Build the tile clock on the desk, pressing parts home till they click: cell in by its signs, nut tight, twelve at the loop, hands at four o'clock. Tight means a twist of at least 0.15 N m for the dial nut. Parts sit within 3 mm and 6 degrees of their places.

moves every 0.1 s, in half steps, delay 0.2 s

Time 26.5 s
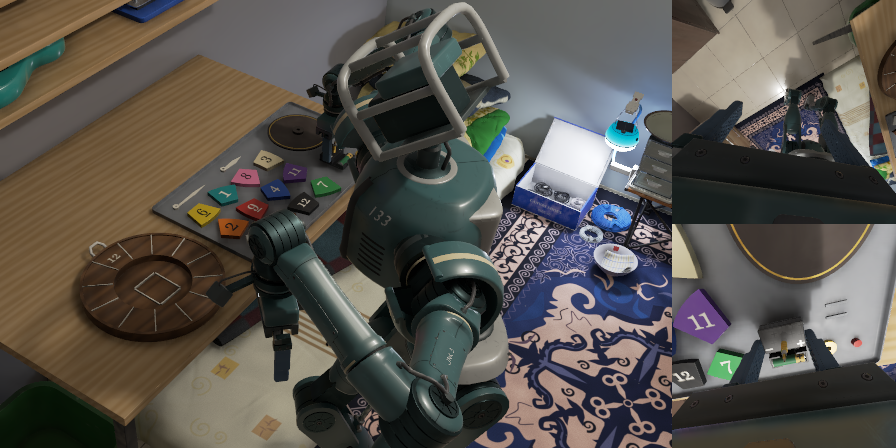C541 R515844718501600501553499585057e559738684 L489758480499600500478500598110e538733430

R450456440498500501500e497470491
R435478422498502501500e479482501
R425492408e467492510
R422500403e457500516
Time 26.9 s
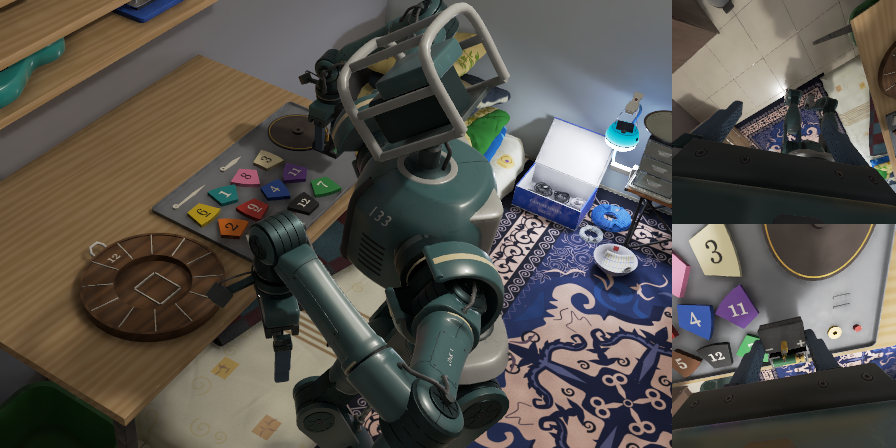C541 R510832712501600501552499585057e561730681 L490758479499600500478500598110e538734430

R421500401e449508519
R421500401498502501500e442516522
R422500403e438526523
R421502401e430536524
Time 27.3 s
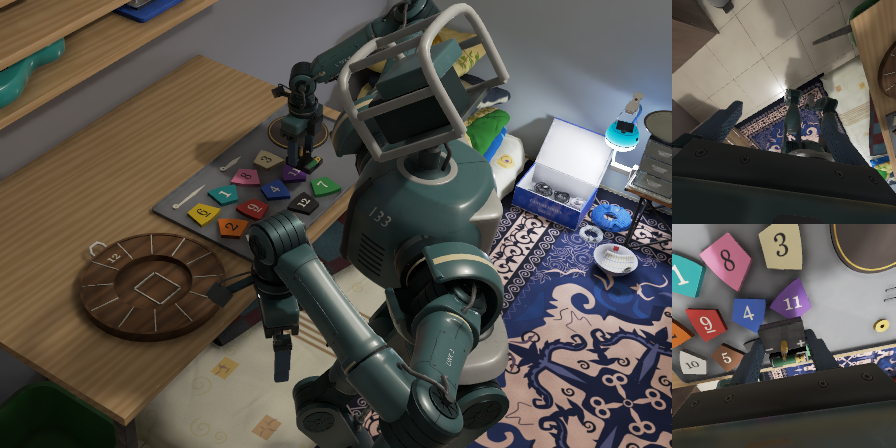C541 R493830690501600501553499585057e552730684 L490758479499600500478500598110e538734430

R421502401e423546522
R421500401499502503500e422554518
R422500403
R421500401
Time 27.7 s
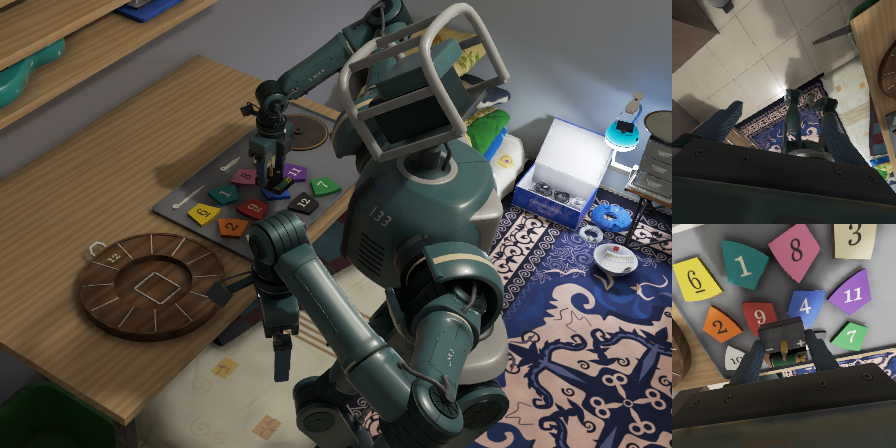C541 R476831669501600500554499584057e537737689 L490758479499600500478500598110e538734430

R422500403500502500500
R422500403
R422500403
R421500401
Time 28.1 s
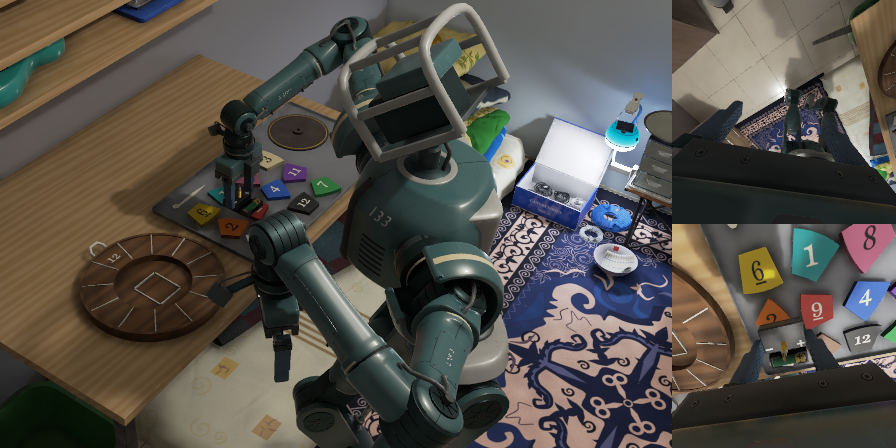C541 R460831649500600500555500584057e518751690 L489758479499600500478500598110e538734430

R421500401500502500500
R421500401e400554437
R421500401
R422500403
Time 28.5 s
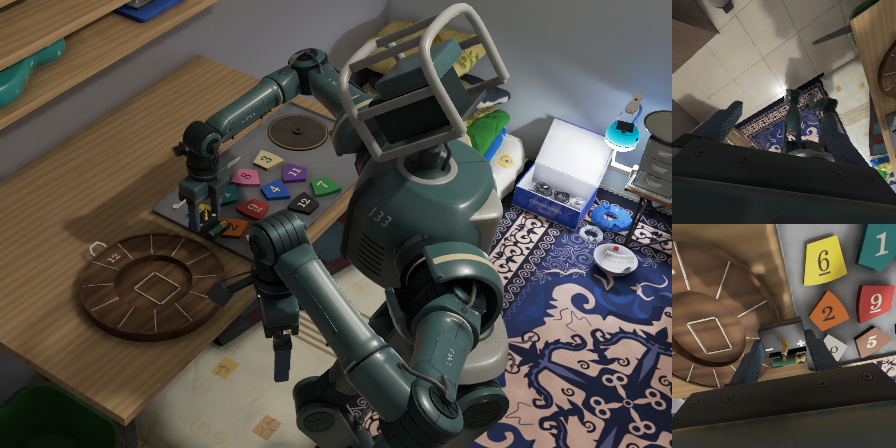C541 R446830631501600500555499583057e496767682 L489758479499600500478500598110e538734430

R426504404
R436516419501502502500
R452530439
R473542467499500503500
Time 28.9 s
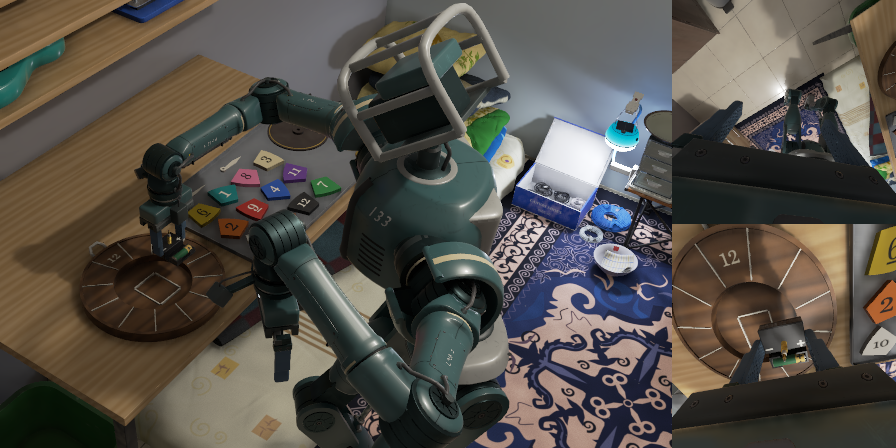C541 R429831611501600500556499583057e476775665 L489758479499600500478500598110e538734430

R492544490
R501532502
R501516502
hold
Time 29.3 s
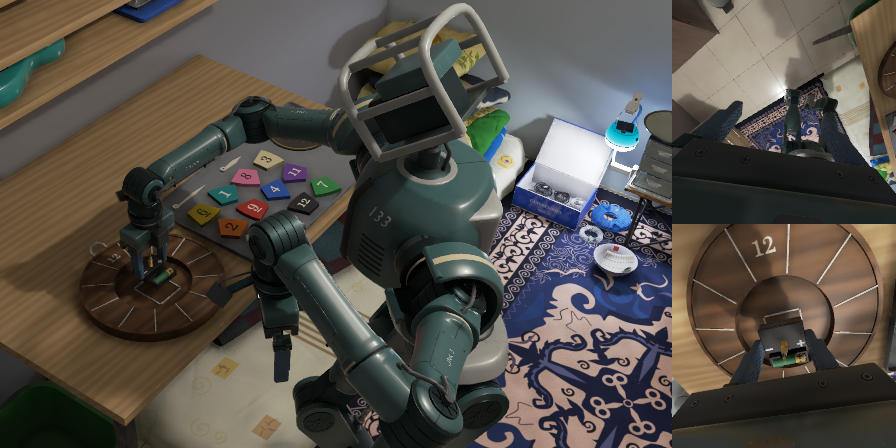C541 R420837600500600500557499582057e471780656 L489758479499600500478500598110e538734430

hold
hold
R502510499
R506520498501500497500
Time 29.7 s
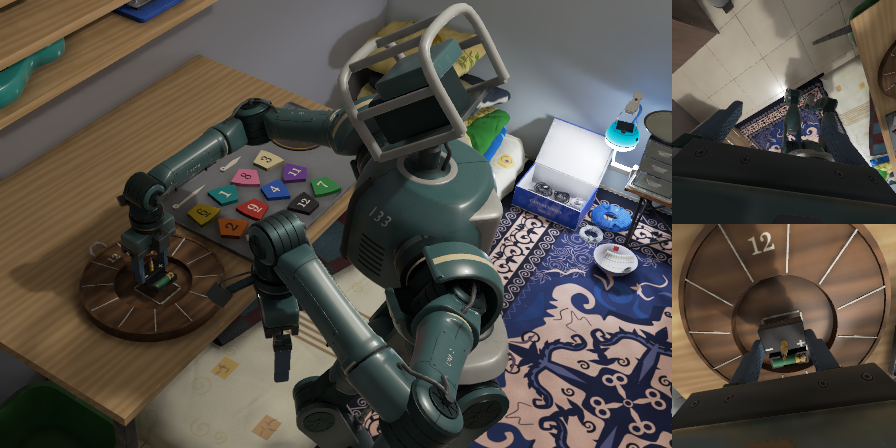C541 R421840600500600500556500583057e471781656 L489758479499600500478500598110e538734430

R506524498
R502522499
R500520500
R500518500
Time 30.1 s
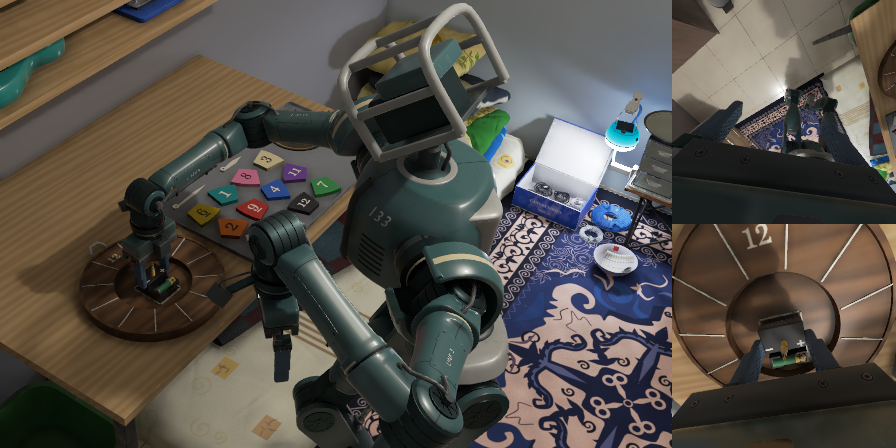C541 R421844600501600501557499582057e471782655 L489758479499600500478500598110e538734430

R500516500
R500514500
R500510500
hold
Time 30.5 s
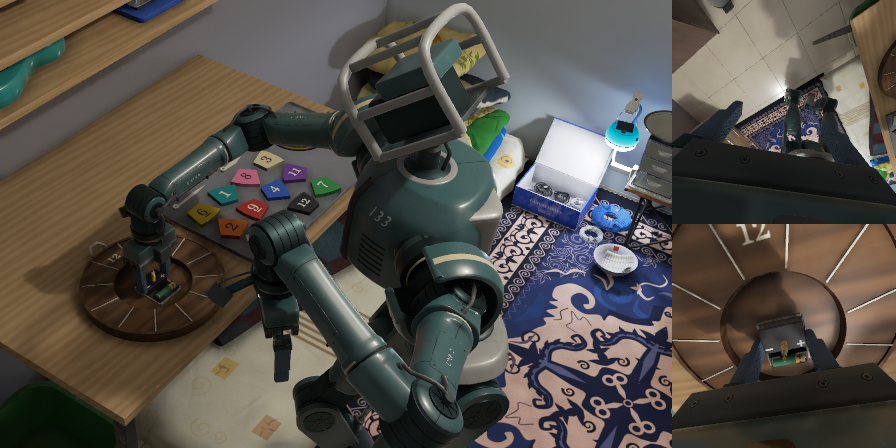C541 R421848600501600501557499582057e471783654 L490758479499600500478500598110e538734430

hold
R500504500
R500502500500500500511
R501500502
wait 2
R500500500
hold
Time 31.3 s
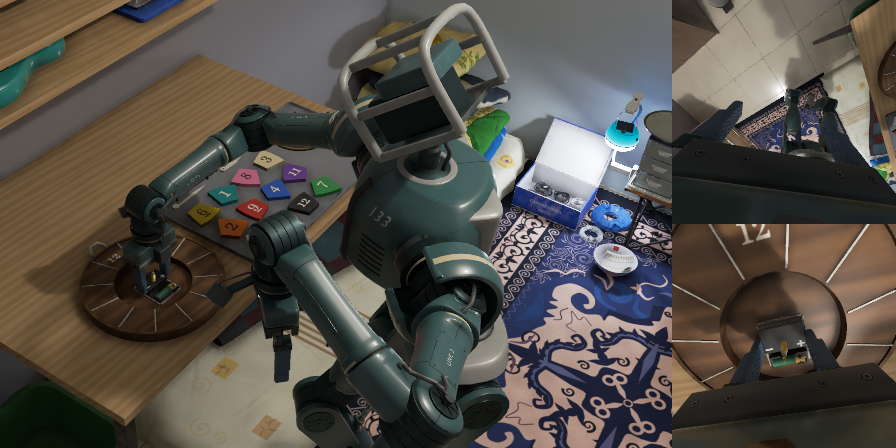C541 R421848600501600501556499582057e471783654 L490758479499600500478500598110e538734430

hold
hold
R500478500
R501454502
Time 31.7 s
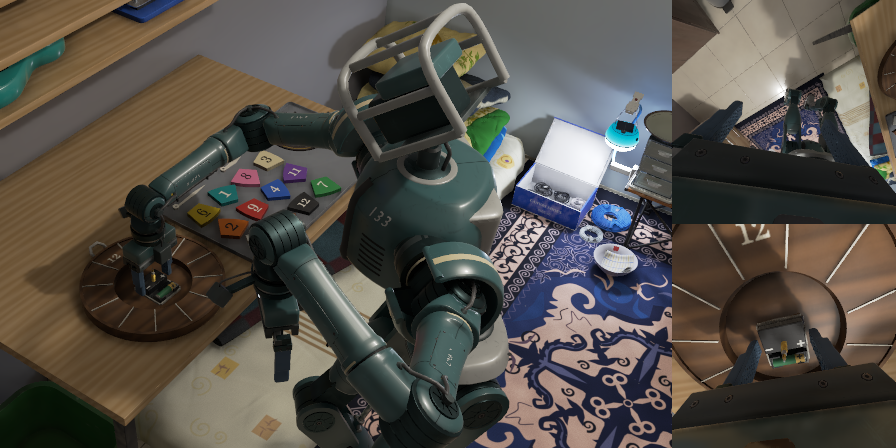C541 R421848600501600501557499582068e471783654 L490758479499600500478500598110e538734430

R507432512498496501500
R516430530500488500497
R531452567500476500500
R548482600499466498497
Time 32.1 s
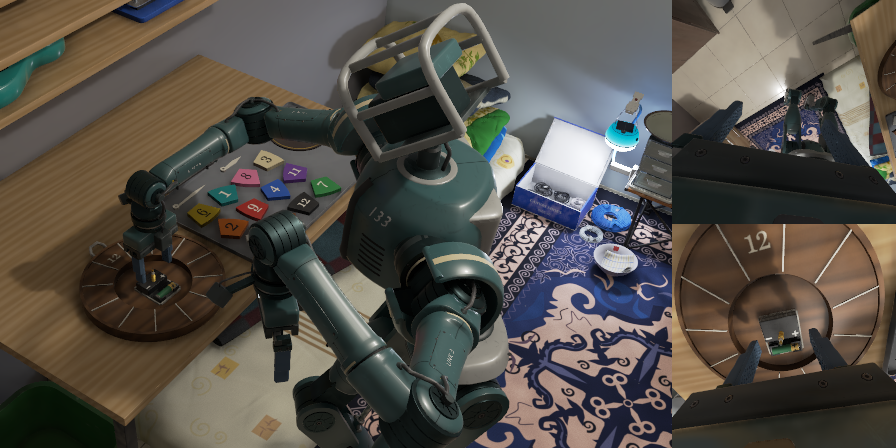C541 R422838602501600500555499584068e471780656 L489758479499600500478500598110e538734430

R557498620499460498500
R557502620500460500500
R556500618500460500500
R556500618499458498496
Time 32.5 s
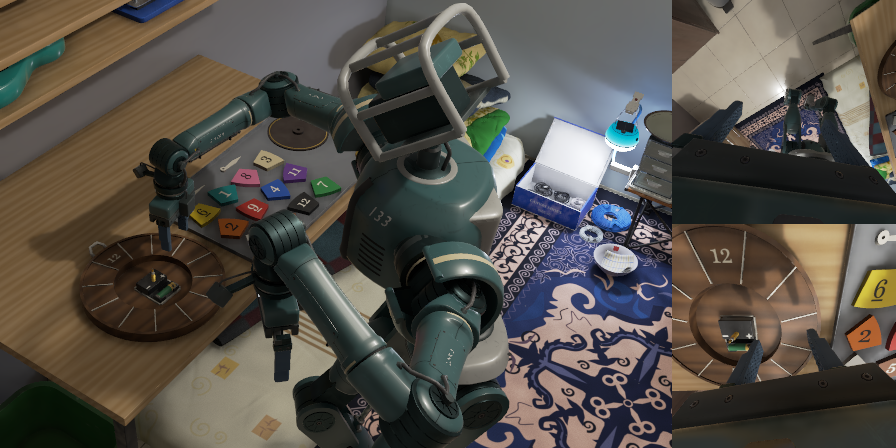C541 R432833622501600500532499595063e483773672 L489758480499600500478500598110e538734430

R556500618499458498500
R557500620502460499497
R557500620502460499500
R556500618500458500500
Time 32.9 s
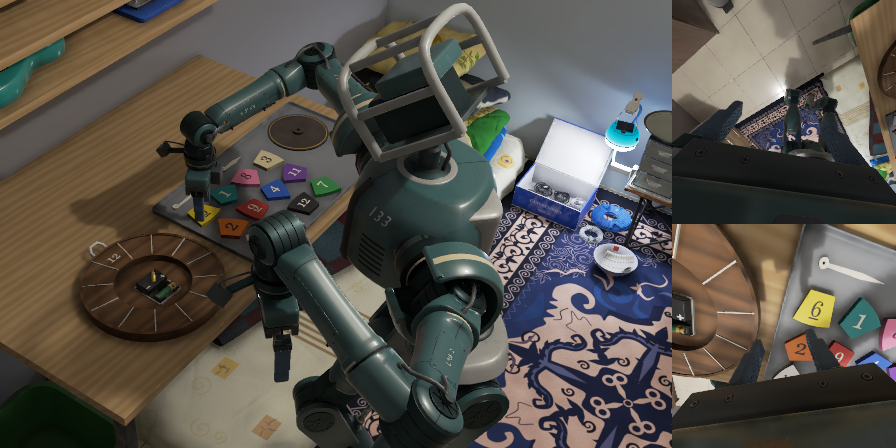C541 R444834647501600500503500600056e503763686 L489758479499600500478500598110e538734430

R557500620500458500500
R557500620500458500495e566452505
R558500622502458499500e565458502
R557498620500458500500e555468499
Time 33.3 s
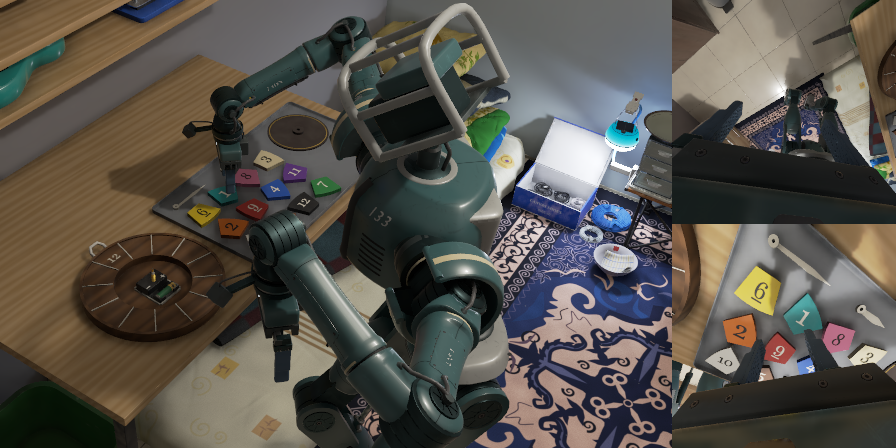C541 R456834672500600501474500597051e520749690 L490758479499600500478500598110e538734430

R559500619501458497500
R556500618502458499496
R557500620500458500500
R556498618500458500500
